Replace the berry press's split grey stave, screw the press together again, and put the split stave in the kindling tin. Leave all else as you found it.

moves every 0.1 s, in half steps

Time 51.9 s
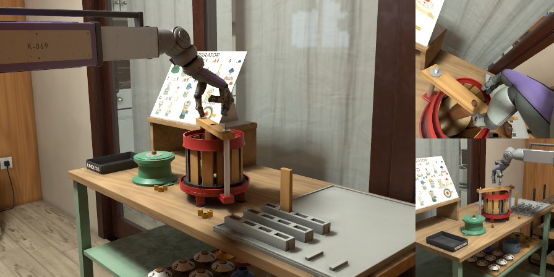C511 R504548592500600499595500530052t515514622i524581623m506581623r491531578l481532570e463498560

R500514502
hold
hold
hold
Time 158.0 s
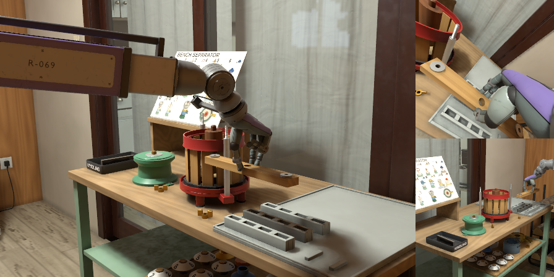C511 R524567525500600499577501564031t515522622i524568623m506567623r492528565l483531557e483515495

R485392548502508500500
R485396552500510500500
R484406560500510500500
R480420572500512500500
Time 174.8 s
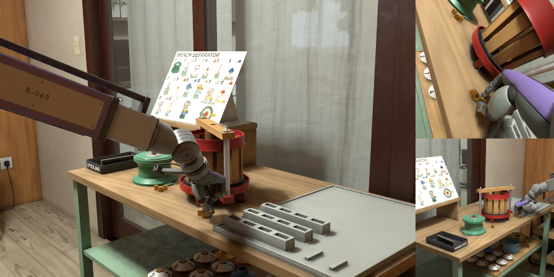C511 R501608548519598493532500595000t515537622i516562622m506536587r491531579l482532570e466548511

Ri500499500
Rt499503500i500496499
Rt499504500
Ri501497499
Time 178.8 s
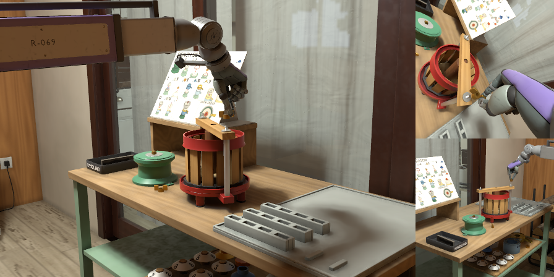C511 R516544560519598492536501593000t516546621i516562622m507534572r492528564l483531556e480494522

R502516500
hold
hold
hold
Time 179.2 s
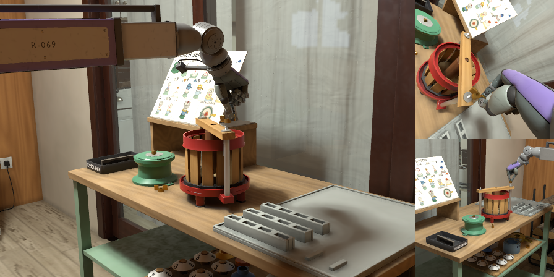C511 R516546560519598492536500593000t516546621i516561622m507534572r492528564l483531556e480496523

R497502496
R495508495502500498500
R495510495
R496508497
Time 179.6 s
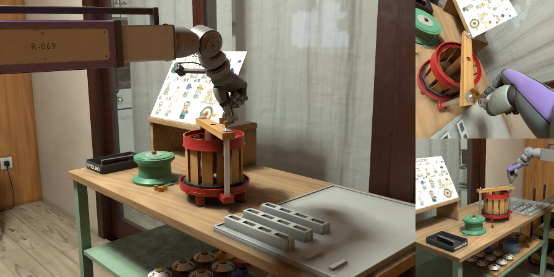C511 R516548560520598493536499593000t516546621i516561622m507534572r492528564l483531556e479498522

R498506500
R496504499
R498504498501500504500
R500504498503500506500
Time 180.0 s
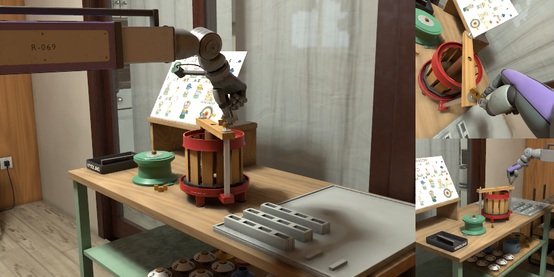C511 R515549560518598494536499593000t517546621i516561622m507534572r492528564l483531556e479499522

R500504498
R500504498502500502500
hold
hold
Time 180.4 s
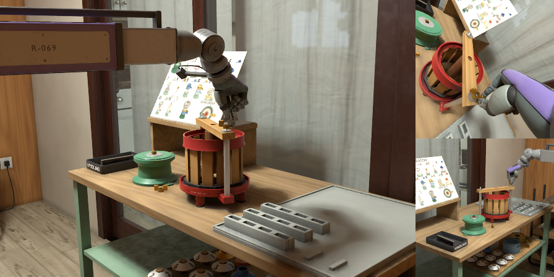C511 R516550560516598495536499593000t516545622i516561622m507534572r492528564l483530556e480500522

hold
R498500498t501512495i501491498m500499499l500500501
Rt500504498i500497499r500500499l500500501
Rt500499500i500501500m500500499r501500500l501500500
Rm500500499r500500499l501500500
Rt500499500i500501500m500500499r499500500
Rt500499500m501500500r499500500
Rt500497500i499503501m501500500
Rt500491500i499507501m500500504r500500503l500500502
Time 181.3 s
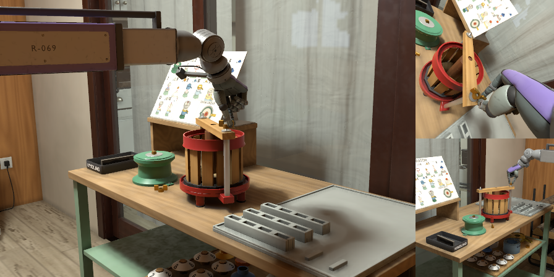C511 R515550560516598495536499593000t516542622i515565623m508534572r492528565l483530556e480500522

Rt499486500i499509500m499501506l499500508
Rt499484500i500510500m499501510r499502507l499500507
Rt499486500i500509500m499501506r499501506l499502510
Ri500505500
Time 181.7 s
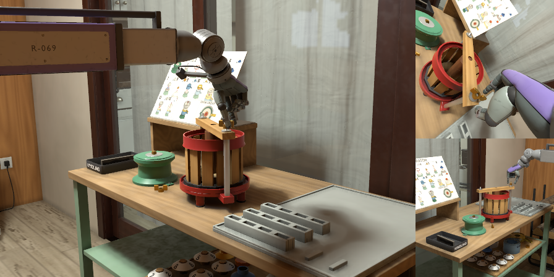C511 R515550560516598495536499593016t515524622i515576623m506535581r491529573l482531565e480500521

Rt500495500i500501500m500501503r500501503l500501506
R500498500500500502500i500499500m500501503r500501503l501501504
R505496509504498515500i500498500m500501503r500501503l501501502
R509490521510496532500i500498500m500501503r500501502l501501502
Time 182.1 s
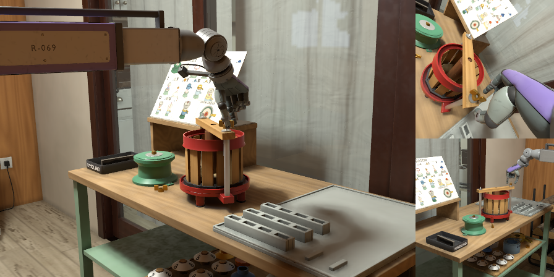C511 R516550562510599496535500594020t515521622i515576623m506536584r492531577l482532569e482500522

R501490520510496530500
R485494508506498515500m500500502l500500501
R466498510
R462498525
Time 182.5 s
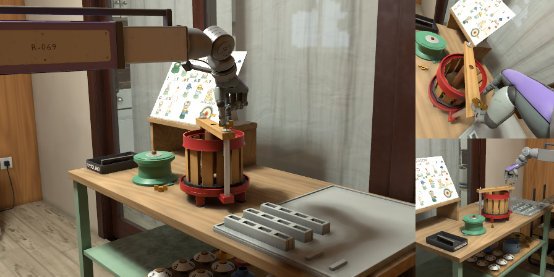C511 R512549565500600500534500594019t515521622i515574623m506536587r492531578l482532570e486499523

R478498541
R499498550
R525498540
R543500526t501504500
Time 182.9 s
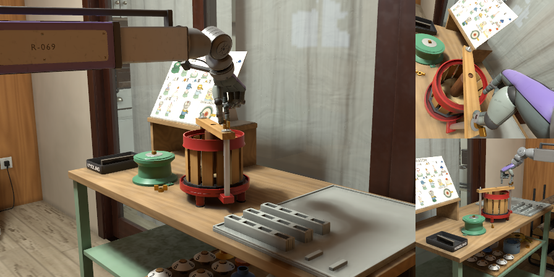C511 R513549574500600499534500594024t516517622i515574623m506536587r492531578l482532570e485499531

R550500501
R548498476t498506499
R528498455t497504499
R506498444t496502500
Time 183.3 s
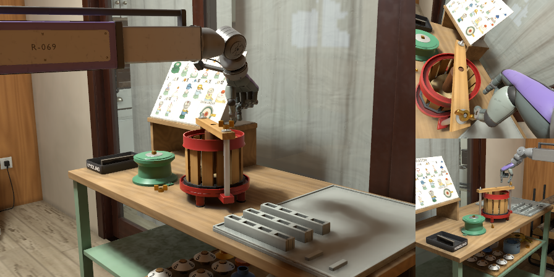C511 R520549570500600500534500594015t517525621i515574623m506536587r492531578l482532570e493499529

R478500451t496499500
R461500462t496496501
R451500489t498494501
R450498513t500493501
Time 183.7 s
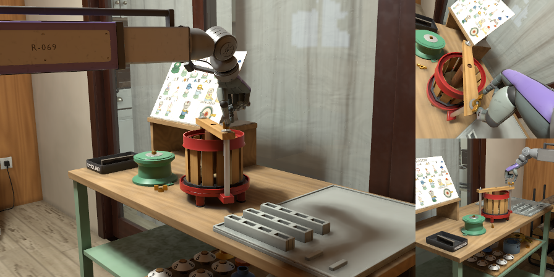C511 R513549565500600500534500594016t511524621i515574623m506536587r492531578l482532570e487499523

R465498536t502493501
R485498548t504495501
R514498548t506499500
R535498537t506503500
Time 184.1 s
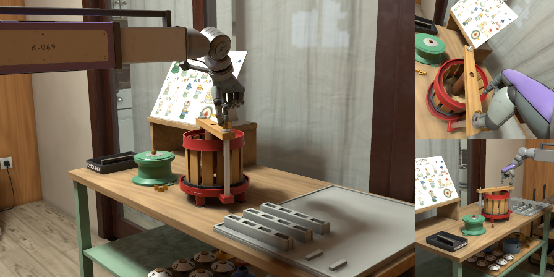C511 R512549573500600499534500594028t515513623i515574623m506536587r492531578l482532570e485499530

R549500513t504507499
R550500489t501509499
R537500463t498509499
R519498448t495506499
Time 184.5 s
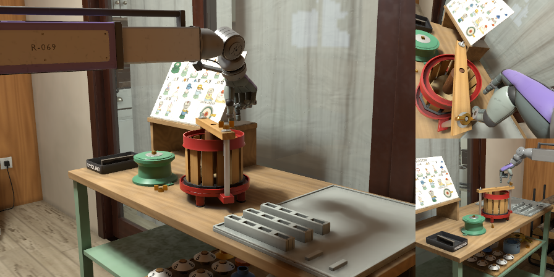C511 R520549571500600500534500594016t520524621i515574623m506536587r492531578l482532570e493499531

R491498444t494502500
R470500454t494498500
R453500477t495494501
R447500503t498493501
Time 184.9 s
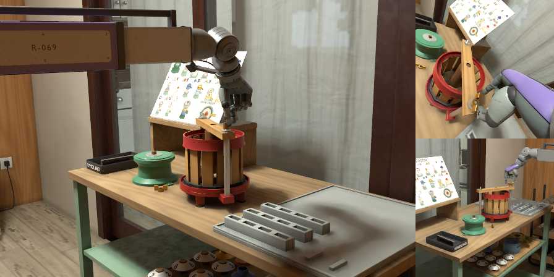C511 R514550564500600500534500594014t511526621i515574623m506536587r492531578l482532570e488499523

R458498529t500492502
R476498543t503494501
R502498549t505497501
R524498544t507501500
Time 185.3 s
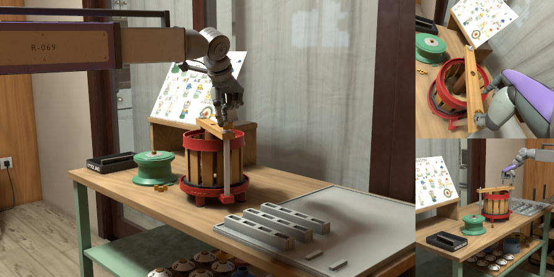C511 R511550572500600499534500594027t512513623i515574623m506536587r492531578l482532570e484499529

R543498524t506505500
R552500501t503509499
R546500474t500510499
R530500454t496508499
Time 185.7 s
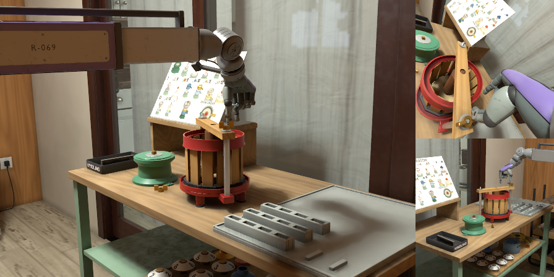C511 R519550572500600500534500594017t521523622i515574623m506536587r492531578l482532570e492499531

R505498446t494504499
R481498449t493499500
R460500466t494496501
R449500489t496493502
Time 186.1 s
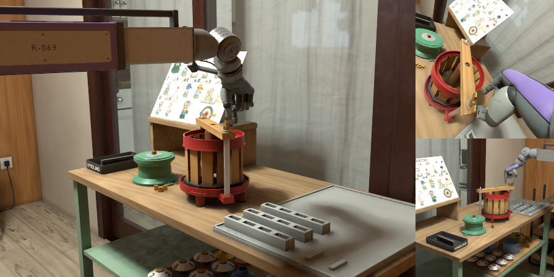C511 R515550564500600500534500594013t512528621i515574623m506536587r492531578l482532570e489499523

R453500518t499492502
R465498538t502492501
R490498547t505495501
R514498548t506499500
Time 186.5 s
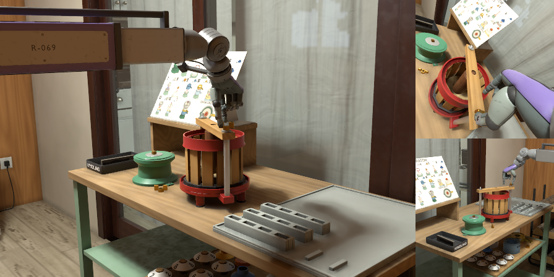C511 R511550571500600500534500594026t511514623i515574623m506536587r492531578l482532570e483500528

R538498533t506503500
R550498515t505507499
R548498486t501510499
R539498463t497510499
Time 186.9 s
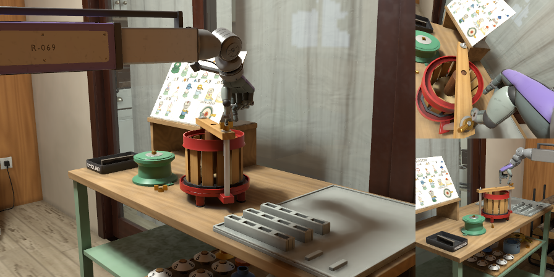C511 R518550573500600500534500594019t521521622i515574623m506536587r492531578l482532570e491500532

R517500448t494506499
R493500445t493501500
R467500457t494497500
R451500477t496494501
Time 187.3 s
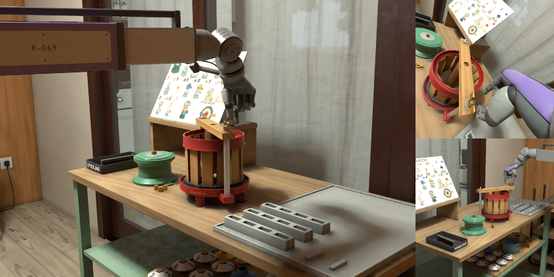C511 R517550564500600500534500594013t513527621i515574623m506536587r492531578l482532570e490500524

R449498507t498493501
R458498529t501493501
R482498542t503494501
R508498543t505498501
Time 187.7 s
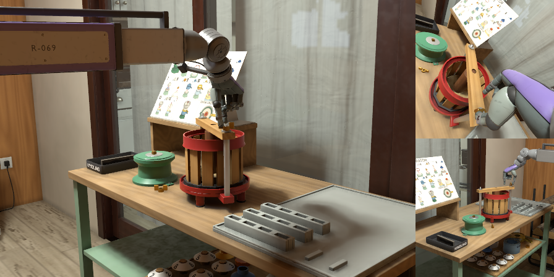C511 R510550570500600500534500594024t510516622i515574623m506536587r492531578l482532570e483500527

R516498530t506501501
Rt505506500
Rt503510499
Rt502513499
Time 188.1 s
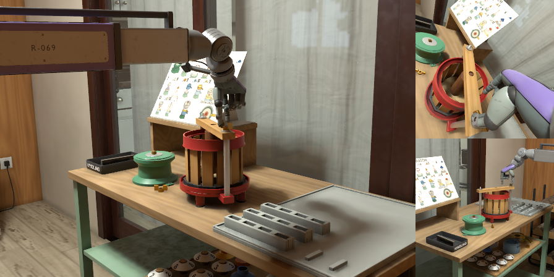C511 R512550572500600499534500594029t516512623i515574623m506536587r492531578l482532570e486500530

R502498502t501514498
Rt501515498
Rt500516498
R502498500t500517497
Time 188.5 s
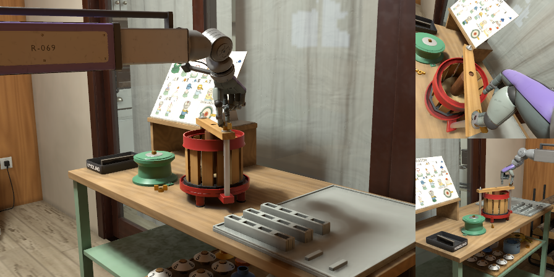C511 R512550572500600500534500594025t517515623i515574623m506536587r492531578l482532570e486500530

R504498503t500517497
R509498505t499517497
R511498508t499517497
Rt498517496
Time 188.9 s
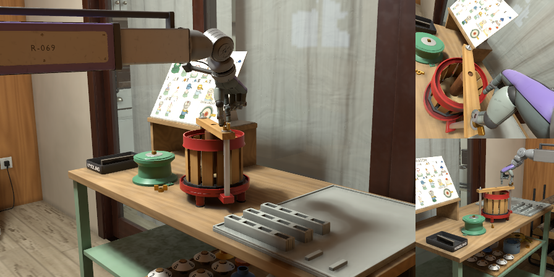C511 R513550573500600500534500594024t518517623i515574623m506536587r492531578l482532570e486500531

Rt497518496
Rt496519495
Rt495519495
Rt495520495
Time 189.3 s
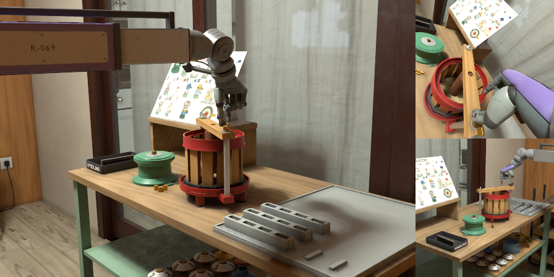C511 R513550573500600500534500594022t518519622i515574623m506536587r492531578l482532570e487500531

hold
Rt494520495
R506496503t495510498i500493500
R502490500t497509498i501489499
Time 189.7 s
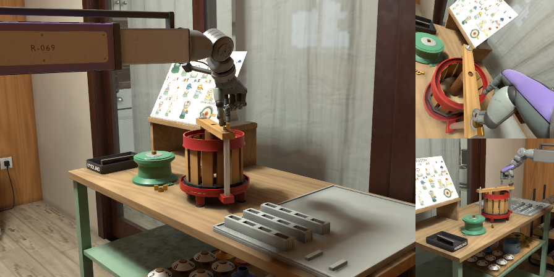C511 R513550573500600500534500594020t518519622i515571623m506536587r492531578l482532570e486500531

R498482500t499524493i503473494m500499497r500499497l501500498
R498478500t502541483i507460484m500498496r500499496l502499496
R498478500t504548473i510457474m500498496r500499496
R489476507500496500500t497492505i497518505m500501502r500501502l500501502
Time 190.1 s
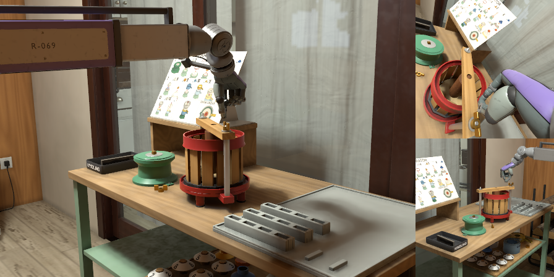C511 R512547573500600500534500594000t517540617i518548618m506534583r492530575l483531567e486497531

R471474518498494498500t498489505i497519505m500502504l500501502
R447484537499488494500t498488504i497518504l500501502
R427502551497484490500l500500502
R411520563497480490500t500498500
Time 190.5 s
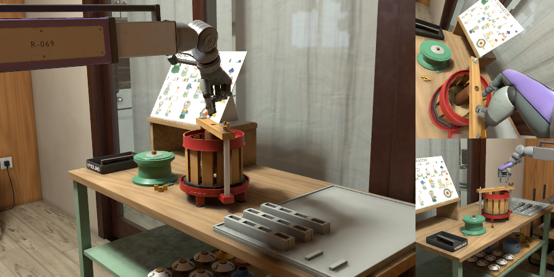C511 R501545581505600498526500597008t515528621i515567623m506536587r492532578l482532570e478495536

R402532568498478488500
R400538569500476488500t500500501
R402540568500478488500t500501501i500499500
R409550562499480490500
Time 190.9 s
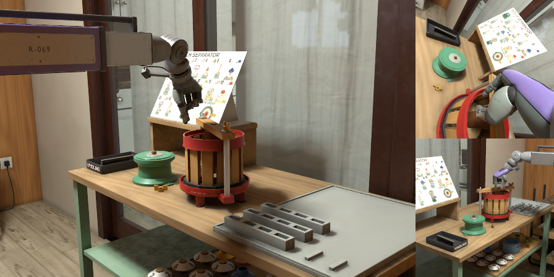C511 R482553595514599498511500599008t515528622i515567623m506536587r492532578l482532570e461501547

R418562557499482492500
R433582545501484492500
R447598537501488494500
R462610525501490496500
